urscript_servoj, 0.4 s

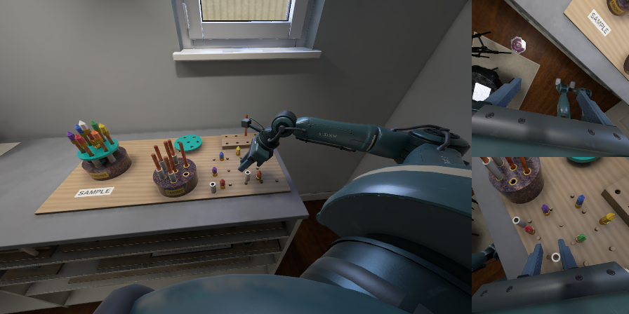R joints 45 77 -51 115 -93 57 -13, 452 -290 92, 37 39 -84, 72 -69 -1, 31. L joints -34 130 38 86 123 -90 21, 466 368 297, 0 0 -100, 0 -100 0, 110. Torso joints 403. Base. Head -32 40. Camera 101 -45 490, 65 -40 -65, -52 -85 0
servoj([0.7774, 1.3415, -0.8862, 2.0111, -1.6297, 1.0006, -0.2304]) # right
rq_move(183) # right
servoj([-0.5853, 2.2766, 0.6686, 1.5030, 2.1442, -1.5670, 0.3582]) # left
rq_move(0) # left
set_torso([0.403])
set_base([0.000, 0.000, 0.0000])
set_head([-0.5517, 0.7038])

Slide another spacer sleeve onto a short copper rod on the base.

servoj([0.7393, 1.3941, -0.8918, 2.0041, -1.5694, 0.9623, -0.3363]) # right
set_base([0.000, 0.000, -0.0001])
